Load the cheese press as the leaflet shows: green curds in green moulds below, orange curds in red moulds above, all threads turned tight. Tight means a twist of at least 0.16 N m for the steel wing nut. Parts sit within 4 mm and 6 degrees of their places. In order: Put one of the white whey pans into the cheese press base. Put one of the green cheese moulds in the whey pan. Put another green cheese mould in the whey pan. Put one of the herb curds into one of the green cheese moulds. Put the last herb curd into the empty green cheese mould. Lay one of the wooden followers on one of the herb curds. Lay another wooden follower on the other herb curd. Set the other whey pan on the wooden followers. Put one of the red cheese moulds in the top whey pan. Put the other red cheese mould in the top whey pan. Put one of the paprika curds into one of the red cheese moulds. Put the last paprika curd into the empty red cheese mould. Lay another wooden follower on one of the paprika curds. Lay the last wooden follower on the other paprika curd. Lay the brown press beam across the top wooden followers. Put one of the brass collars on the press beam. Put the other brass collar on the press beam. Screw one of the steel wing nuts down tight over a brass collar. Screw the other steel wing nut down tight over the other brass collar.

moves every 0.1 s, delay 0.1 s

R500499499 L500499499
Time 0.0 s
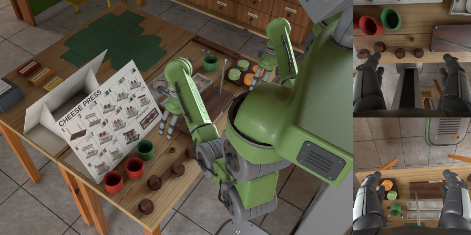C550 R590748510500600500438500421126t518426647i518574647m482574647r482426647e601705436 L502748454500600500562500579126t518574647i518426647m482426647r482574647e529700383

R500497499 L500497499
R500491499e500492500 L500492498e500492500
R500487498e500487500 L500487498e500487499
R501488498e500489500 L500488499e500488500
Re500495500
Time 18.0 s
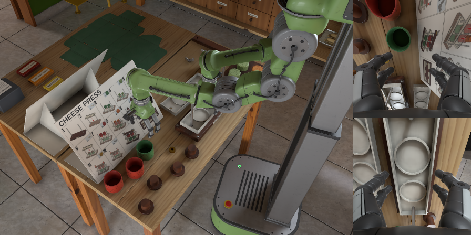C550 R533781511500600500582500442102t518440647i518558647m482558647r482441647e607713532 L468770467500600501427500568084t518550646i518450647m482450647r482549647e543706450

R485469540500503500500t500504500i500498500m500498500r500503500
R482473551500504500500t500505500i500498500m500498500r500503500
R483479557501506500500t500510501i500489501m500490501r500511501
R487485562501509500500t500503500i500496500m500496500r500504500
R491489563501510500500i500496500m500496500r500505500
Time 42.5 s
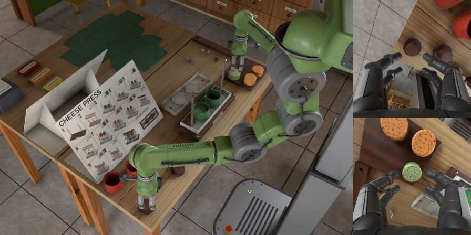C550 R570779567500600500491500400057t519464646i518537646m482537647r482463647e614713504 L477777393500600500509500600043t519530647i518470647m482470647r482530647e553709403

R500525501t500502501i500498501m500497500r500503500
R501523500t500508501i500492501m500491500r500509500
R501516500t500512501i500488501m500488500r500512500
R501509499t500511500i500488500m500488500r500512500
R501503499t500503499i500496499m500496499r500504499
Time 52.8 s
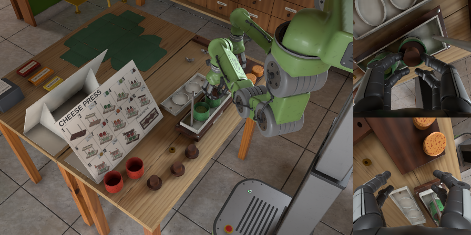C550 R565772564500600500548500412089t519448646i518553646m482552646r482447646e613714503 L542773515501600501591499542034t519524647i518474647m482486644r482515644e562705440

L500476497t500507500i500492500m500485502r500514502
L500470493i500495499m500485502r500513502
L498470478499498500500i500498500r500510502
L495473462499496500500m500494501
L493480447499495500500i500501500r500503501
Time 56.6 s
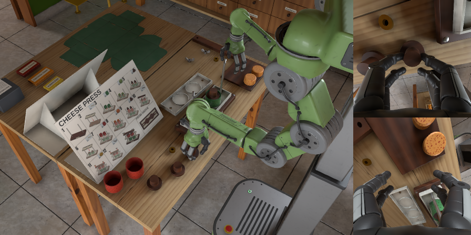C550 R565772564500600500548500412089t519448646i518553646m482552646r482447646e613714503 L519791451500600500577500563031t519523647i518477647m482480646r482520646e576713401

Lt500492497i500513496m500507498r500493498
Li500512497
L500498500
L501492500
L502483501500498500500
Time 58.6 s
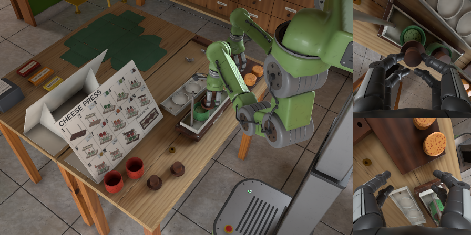C550 R565772564500600500548500412089t519448646i518553646m482552646r482447646e613714503 L538765499500600500510500600029t519523647i518478647m482488644r482512644e564709426

hold
hold
R498495498 L493501500
R495491496500499500500t500499500 L486502501
R488488494500497500500 L485504501499500500500
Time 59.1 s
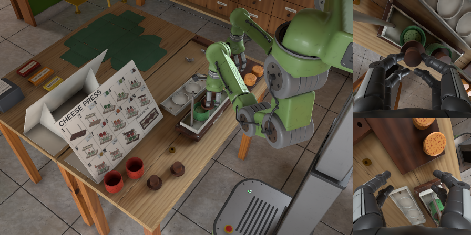C550 R564771563500600500548500412089t519448646i518553646m482552646r482447646e612713503 L536766499500600500510500600029t519523647i518478647m482488644r482512644e563709427

R480487492500496500500t500498500i500501500m500502500r500499500 L488506500
R472489490500494500500 L492510499
R467492488500493500500t500498500i500502500m500502500r500498500 L496513499
R463498485500492500500m500502500r500498500 L499513498
R460503483500492500500i500502500r500498500 L501511499t500494499i500509498
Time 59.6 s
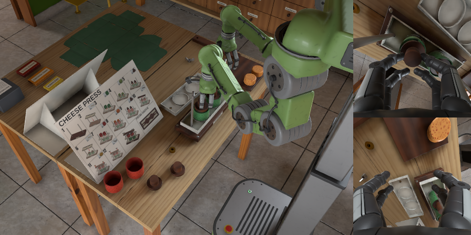C550 R553766559500600500555500417092t519446646i518554646m482554646r482447646e607711505 L531770499500600499510501600029t519523647i518478647m482488644r482512644e561710429

R460510482500492501500t500498500i500502500m500502500r500497500 L501507499500500500500t500498499i500503499
R462515481500492501500r500498500 L500503499t500501500i500499500m500499500r500501500
R463518480500492501500t500497500i500503500m500503500r500497500 Lt500501500i500499500m500498500r500502500
R463518479500492501500t500499500i500502500m500502500r500499500 L501498499t500502500i500498500m500497500r500503500
R465516479500493501500t500498500i500502500m500502500r500498500 L501492499t500502500i500498500m500497500r500503500
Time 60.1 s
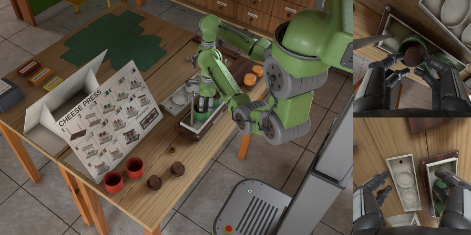C550 R530773549501600500568499427098t519443647i518557646m482557647r482443646e593709508 L531774499500600499510501600033t519525647i518477647m482487644r482513644e561711429

R468514480500493501500 L501485498t500506500i500495500m500492501r500508501
R473512483501494501500i500501500 L501475496500501500500t500506500i500493500m500486502r500514502
R477510485501495501500 L501468492500502500500t500500499i500498499m500491502r500510502
R484507489500496501500 L501470476500505500500t500503500i500495500m500489502r500512502
R490504493 L500475459500509500500t500501500i500498500r500507501
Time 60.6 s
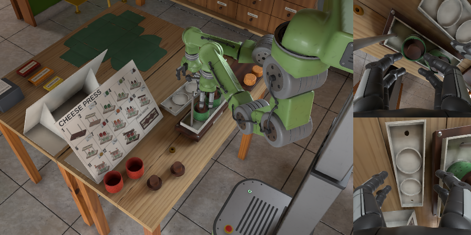C550 R514780540501600500576500435101t519441647i518558646m482558647r482442647e583707508 L531763497500600500512500599042t519530646i518471647m482475645r482525646e563708425

R496501496500499501500 L495482445499510500500t500504500i500495500m500492501r500507501
L489489439499509500500t500501500i500498500m500496500
R500499499 L480498440499504499500t500503500i500496500m500495500r500505500
L469504444499499500500r500503500
L459507451499494500500t500504500i500496500m500496500r500504500
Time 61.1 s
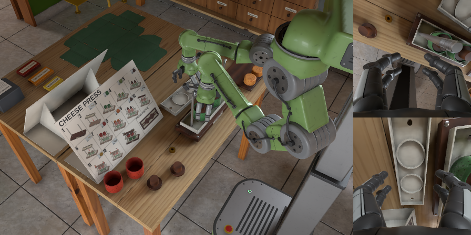C550 R512781539500600500577500436101t519441647i518558646m482558647r482442647e582706508 L525756468500600501524499597051t519533647i518467647m482467646r482533647e571706406

L452508458499490500500
L448508462499489500500t500504500i500496500m500496500r500504500
L445505464499489501500
L444502466499490501500t500503500i500496500m500496500r500504500
L443500467499491501500
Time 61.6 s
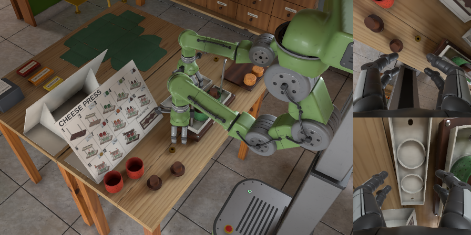C550 R512781539500600500577500436101t519441647i518558646m482558647r482442647e582706508 L498760447501600501507499600060t519538647i518462647m482462646r482538647e563706410

L443500467499492501500t500503500i500496500m500496500r500504500
L443501468499493502500
L443503469499494502500t500504500i500496500m500496500r500504500
L442506469500494501500
L443511469500494501500
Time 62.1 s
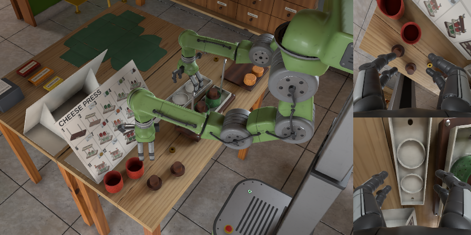C550 R512781539500600500577500436101t519441647i518558646m482558647r482442647e582707508 L468761430501600500494500600069t519542647i518458647m482458646r482542647e539703412

L445515470499494502500
L452520474499494502500
L460522479500495502500
L475520486500497502500
L489515493
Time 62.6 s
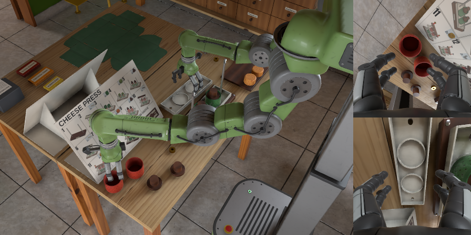C550 R512781539500600500577500436101t519441647i518558646m482558647r482442647e582707507 L443771418502600500485500599071t519543647i518456647m482456646r482544647e519698410

L498508498500499502500
L500502500
hold
hold
hold
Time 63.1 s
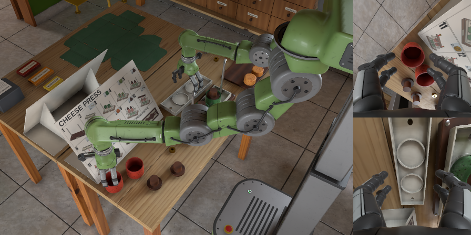C550 R512781539500600500577500436101t519441647i518558646m482558647r482442647e582707507 L440775416500600500483500599071t519543647i518456647m482456646r482544647e516697410

hold
hold
R502499501 L503498501
hold
hold
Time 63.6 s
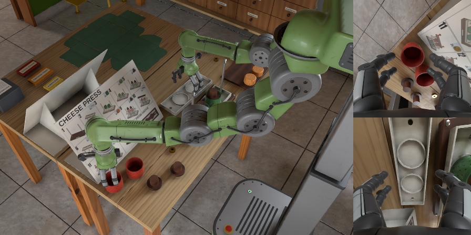C550 R512781539500600500577500436101t519441647i518558646m482558647r482442647e582707508 L440775416500600500483500599071t519543647i518456647m482456646r482544647e516698410

L501498500
hold
R501501500
R502507501
R502514501
R502522501
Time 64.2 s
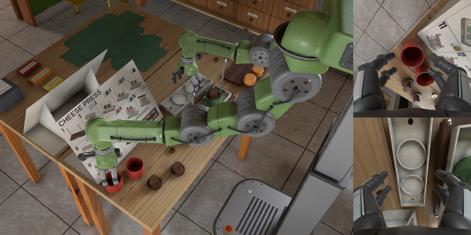C550 R512785539500600500577500436101t519441647i518558646m482558647r482442647e582707508 L440775416500600500483500599071t519543647i518456647m482456646r482544647e516698410

R502526501t500504500i500497500m500497500r500503500
R502523501t500506500i500494500m500495500r500505500
R501517500m500495500r500505500
R501509500i500494500m500495500r500505500
Ri500494500m500495500r500505500
